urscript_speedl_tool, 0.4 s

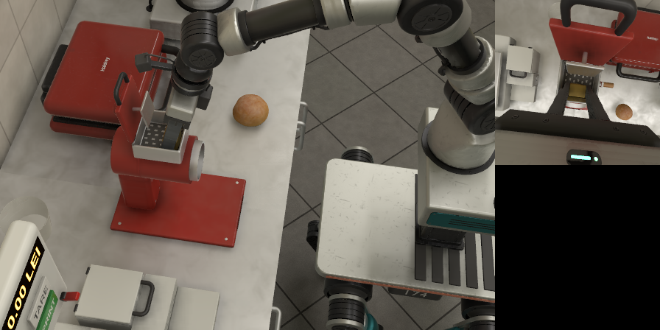R -124 1001 764, -25 97 4, 15 0 99, 39. Camera 1268, 2 82 57, 100 -3 0

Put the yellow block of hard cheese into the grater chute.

speedl(in_tool([0.001, 0.000, -0.063, 0.01, 0.00, -0.02]), a=5)
rq_move(148)
